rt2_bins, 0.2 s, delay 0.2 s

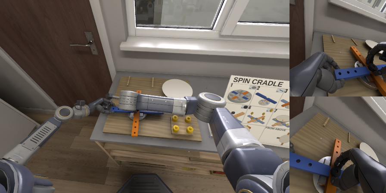R 481 48 68, -1 0 -100, 96 -27 -1, 30, tips 15 23 125, 24 69 125, 6 67 124, -10 42 56, -22 42 51. L 485 188 48, -2 -80 -60, -100 3 0, 13, tips 16 -27 124, 16 -66 125, 6 -45 63, -10 -43 56, -22 -42 51. Base. Head 0 50. Camera 111 4 604, 65 0 -76, 0 -100 0

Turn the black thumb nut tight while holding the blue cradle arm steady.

0 127 128 128 127 129 209 160 128 128 128 128 128 128 128 129 128 128 127 131 128 127 130 128 128 128 128 128 128 255 128 128 128 128 128 128 128 128 128 128 128 128 128 128 128 128 128 128 128 128
